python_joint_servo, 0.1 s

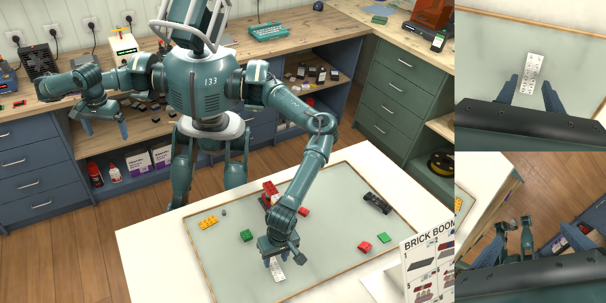R joints 98 57 -64 120 -68 115 -111, 345 -234 286, 0 0 -100, 0 -100 0, 110. L joints 96 44 -113 69 -79 74 53, 558 340 51, 0 0 -100, 51 -86 0, 47. Torso joints 380. Base. Camera 1065 306 958, -71 -15 -68, -18 98 -2
right.servo_j([1.712, 0.989, -1.120, 2.094, -1.192, 2.011, -1.933])
right.gripper.move(0.110)
left.servo_j([1.670, 0.774, -1.977, 1.209, -1.377, 1.285, 0.922])
left.gripper.move(0.047)
torso.move(0.380)
base.move(0.000, 0.000, 0.000)

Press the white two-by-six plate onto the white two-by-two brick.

left.servo_j([1.634, 0.766, -1.979, 1.194, -1.386, 1.251, 0.911])
